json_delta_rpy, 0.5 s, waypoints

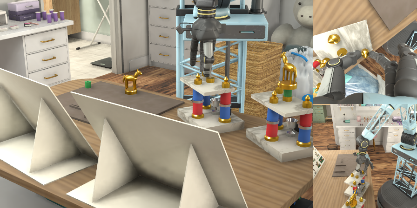R 630 -17 170, 1 0 -100, -98 -18 -1, 20, tips 0 -22 175, 30 99 175, 0 22 178, -30 96 176. Camera 2351 1 659, -94 -10 -34, -10 99 -2

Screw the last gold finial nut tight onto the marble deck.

{"arm": {"position": {"x": -0.7, "y": 1.3, "z": 0.0}, "rotation": {"roll": -0.1, "pitch": 0.0, "yaw": 40.7}, "grip": 0.19, "thumb": {"thumb_x": 0.0, "thumb_y": -4.7, "thumb_z": 0.1}, "index": {"index_x": 0.0, "index_y": -0.3, "index_z": 0.2}, "middle": {"middle_x": 0.0, "middle_y": 3.5, "middle_z": 0.1}, "ring": {"ring_x": 0.0, "ring_y": -0.2, "ring_z": 0.1}}}
